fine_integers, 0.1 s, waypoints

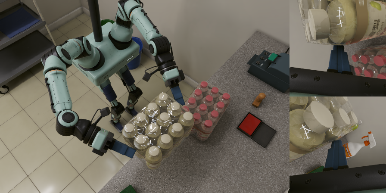R 602 -412 253, 87 38 -32, 45 -32 83, 0. L 603 -155 254, 80 -36 -49, -37 36 -86, 0. Camera 800 -541 941, -38 39 -84, 73 69 -1
60213,-41165,25277,16808,15441,15449,0,60257,-15472,25357,-10653,20131,-10497,0

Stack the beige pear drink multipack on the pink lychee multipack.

60202,-39400,26677,16470,15590,16140,0,59573,-16944,26619,-10348,20057,-11192,0
